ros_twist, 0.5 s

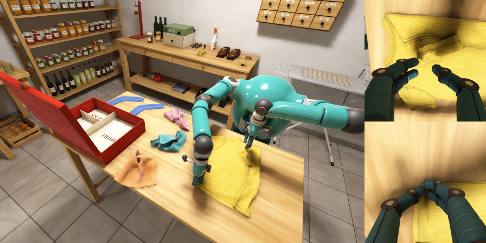R 689 -138 19, 0 2 -100, -100 -8 0, 0, tips 0 -9 146, 12 5 148, -12 8 148. L 397 -2 81, -1 -1 -100, 99 17 -1, 23, tips 0 20 145, 12 -20 146, -12 -20 147. Base. Camera 1116 -7 714, -68 -37 -63, -51 86 5

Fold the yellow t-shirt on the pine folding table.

right_twist: {linear: {x: 0.000, y: 0.000, z: -0.001}, angular: {x: 0.00, y: 0.00, z: 0.00}}
right_gripper: {position: 0.001}
right_thumb: {thumb_x: 0.000, thumb_y: 0.055, thumb_z: -0.033}
right_index: {index_x: 0.000, index_y: -0.036, index_z: -0.025}
right_middle: {middle_x: 0.000, middle_y: -0.035, middle_z: -0.021}
left_twist: {linear: {x: 0.000, y: 0.000, z: 0.000}, angular: {x: 0.00, y: 0.00, z: 0.00}}
left_gripper: {position: 0.022}
left_thumb: {thumb_x: 0.000, thumb_y: 0.000, thumb_z: 0.000}
left_index: {index_x: 0.000, index_y: 0.000, index_z: 0.000}
left_middle: {middle_x: 0.000, middle_y: 0.000, middle_z: 0.000}
cmd_vel: {linear: {x: 0.000, y: 0.000}, angular: {z: 0.000}}
